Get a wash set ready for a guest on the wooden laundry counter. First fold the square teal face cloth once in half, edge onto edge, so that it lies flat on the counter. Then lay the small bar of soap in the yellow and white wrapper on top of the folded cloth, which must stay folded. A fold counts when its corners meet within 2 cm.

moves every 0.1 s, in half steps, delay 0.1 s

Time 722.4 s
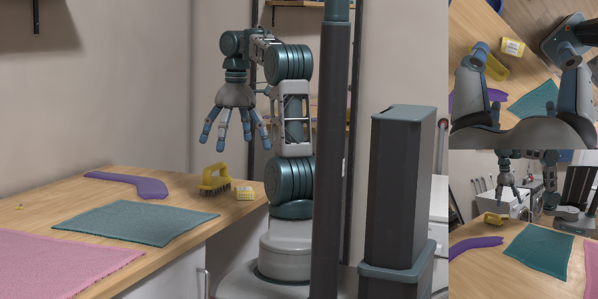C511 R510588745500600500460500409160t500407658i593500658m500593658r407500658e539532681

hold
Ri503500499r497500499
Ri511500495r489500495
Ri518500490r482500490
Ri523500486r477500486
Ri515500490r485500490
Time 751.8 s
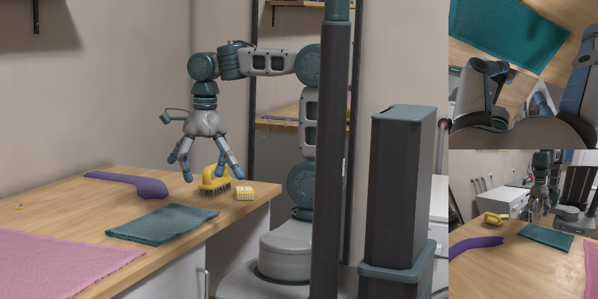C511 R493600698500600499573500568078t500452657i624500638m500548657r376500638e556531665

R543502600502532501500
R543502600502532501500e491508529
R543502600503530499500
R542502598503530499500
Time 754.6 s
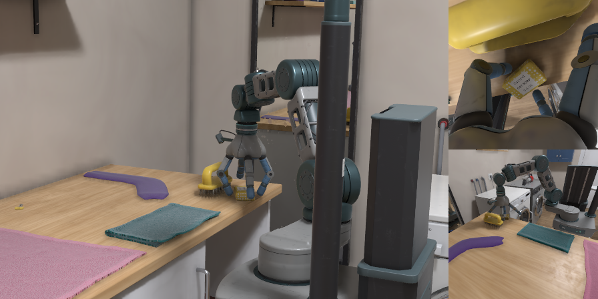C511 R519625757500600500600500510065t500458658i624500638m500542658r376500638e548541694

Rt500506500m500495500
Rt500506500m500494500
Rt500506500m500495500
Rt500506500m500495500
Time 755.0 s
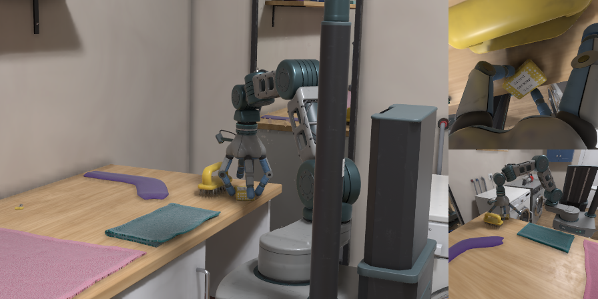C511 R519625757500600500600500510052t500465658i624500638m500536658r376500638e548541694

Rt500501500m500499500
Rt500504498i498500502m500493497r502500502
Rt500508497i493500506m500486495r507500506
Rt500511495m500483493
Rt500510496i493500506r507500506
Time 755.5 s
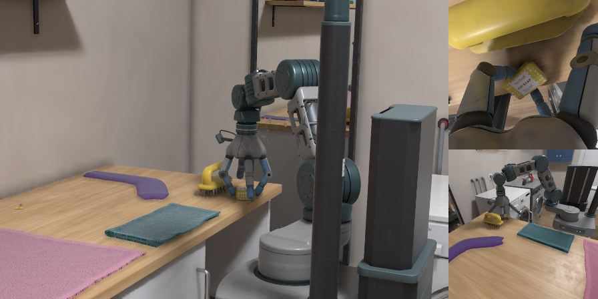C511 R519625757500600500600500510048t500467658i622500640m500534657r378500640e548541694

Rt500510496i493500505m500483494r507500505
Ri493500505r507500505
Ri493500505r507500505
Ri493500505r507500505
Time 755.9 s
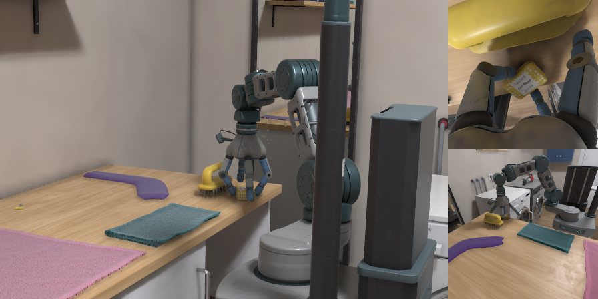C511 R519625757500600500600500510047t500468657i614500647m500533657r387500647e548541694

Ri493500505r507500505
Ri493500504r507500504
R500496500r503500502
R500478500
